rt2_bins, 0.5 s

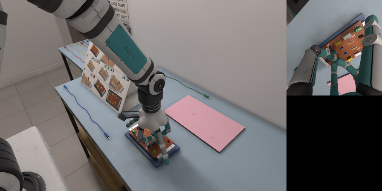R 470 23 867, 0 1 -100, 100 -1 0, 10, tips 0 -13 132, 106 -35 135, 8 11 133, -8 11 132, -107 -34 135. Base. Camera 195 -317 1403, 47 64 -61, 77 -63 -7

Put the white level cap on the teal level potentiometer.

0 128 128 126 128 128 128 240 128 127 129 128 128 128 128 129 128 128 129 129 128 128 128 128 128 128
